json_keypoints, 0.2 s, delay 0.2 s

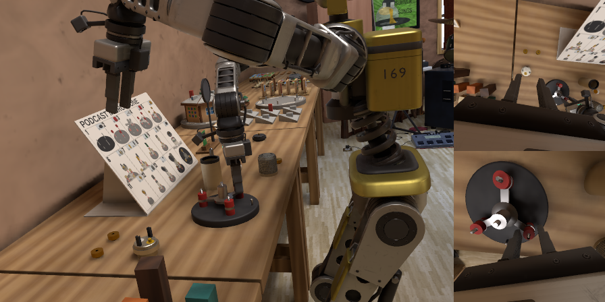R 309 63 872, -1 1 -100, 35 -94 -1, 33. L 446 320 1147, 34 -5 -94, -12 -99 0, 32. Base. Camera 29 1023 1256, 28 -92 -28, -96 -26 -13
{"right": {"points": [309.8, 61.6, 991.6, 299.9, 87.5, 871.9, 318.1, 38.1, 871.3]}, "left": {"points": [405.5, 326.0, 1260.0, 442.8, 294.5, 1147.3, 449.2, 346.4, 1147.0]}, "base": [0.0, 0.0, 0.000]}

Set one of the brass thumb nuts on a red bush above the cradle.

{"right": {"points": [309.3, 61.1, 1035.1, 303.1, 87.6, 915.3, 318.1, 37.1, 915.0]}, "left": {"points": [405.6, 325.7, 1259.7, 443.0, 294.3, 1147.0, 449.4, 346.1, 1146.8]}, "base": [0.0, 0.1, 0.000]}
